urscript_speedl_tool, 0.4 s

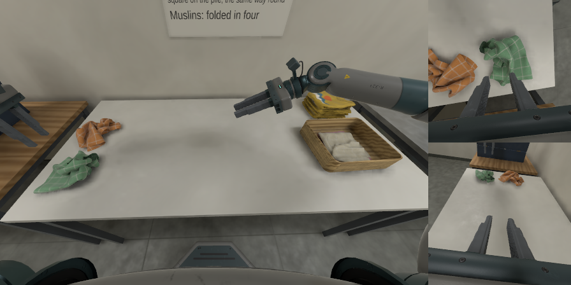R 88 328 443, -87 49 4, 5 0 100, 33. L -622 377 350, 1 100 0, -1 0 -100, 43. Base. Head 0 49. Camera 576, 0 75 66, 100 0 0

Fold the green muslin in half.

speedl(in_tool([0.002, 0.000, 0.000, 0.00, 0.01, 0.00]), a=5) # right
rq_move(190) # right
speedl(in_tool([-0.009, 0.003, 0.002, 0.00, 0.00, 0.00]), a=5) # left
rq_move(170) # left
set_base([0.000, 0.000, 0.000])
set_head([0.00, 0.00])
